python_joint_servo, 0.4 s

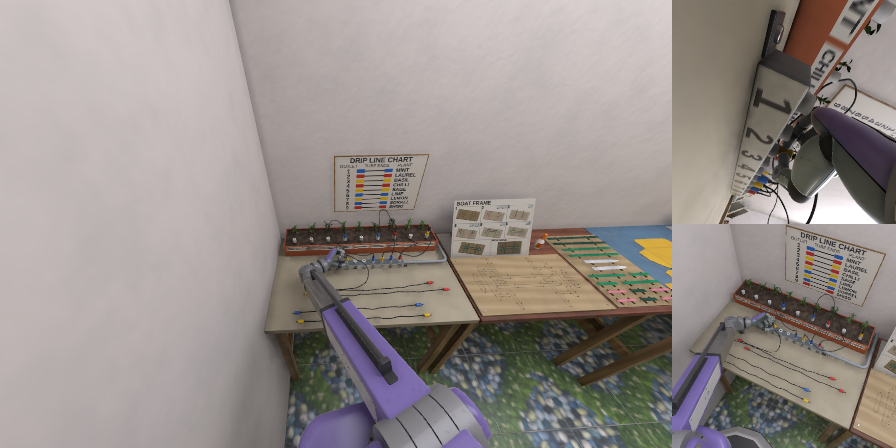R joints -13 64 199 -90 -73 40, 730 -71 57, -14 -96 -26, 97 -18 14, 0, tips 17 38 104, 19 59 104, 7 32 70, -8 28 63, -17 31 56. Torso joints 704. Base. Camera 39 152 893, 74 -17 -64, -23 -97 0
arm.servo_j([-0.224, 1.121, 0.199, -1.575, -1.271, 0.705])
arm.gripper.move(0.000)
arm.move_thumb(0.017, 0.038, 0.104)
arm.move_index(0.019, 0.059, 0.104)
arm.move_middle(0.007, 0.032, 0.070)
arm.move_ring(-0.008, 0.028, 0.063)
arm.move_little(-0.017, 0.031, 0.056)
torso.move(0.704)
base.move(0.000, 0.000, 0.000)

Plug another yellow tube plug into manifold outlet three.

arm.servo_j([-0.224, 1.123, 0.196, -1.570, -1.271, 0.695])
arm.move_thumb(0.017, 0.037, 0.104)
arm.move_index(0.019, 0.060, 0.104)
arm.move_ring(-0.007, 0.028, 0.063)
arm.move_little(-0.016, 0.031, 0.057)
